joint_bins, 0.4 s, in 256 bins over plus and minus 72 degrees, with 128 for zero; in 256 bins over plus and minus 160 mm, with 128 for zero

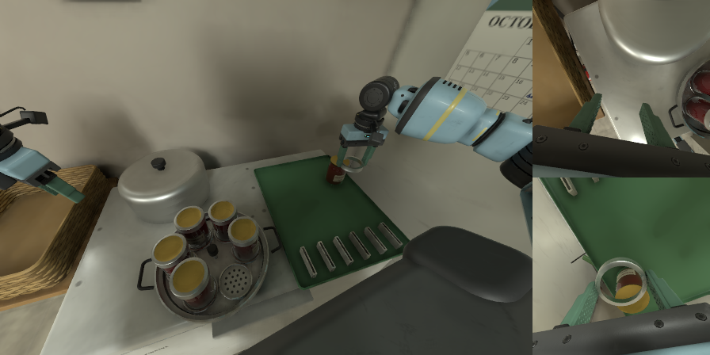R joints 113 71 -84 92 90 -95 -139, 488 -475 138, 0 0 -100, 35 94 0, 71. L joints 139 38 -115 80 -69 75 -6, 606 255 203, 13 -11 -99, -67 -74 -1, 58. Torso joints 433. Base. Camera 175 -34 500, 67 -30 -68, -41 -91 0

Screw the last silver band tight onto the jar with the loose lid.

127 122 128 119 127 129 121 142 128 128 128 128 128 128 128 134 128 128 128 128
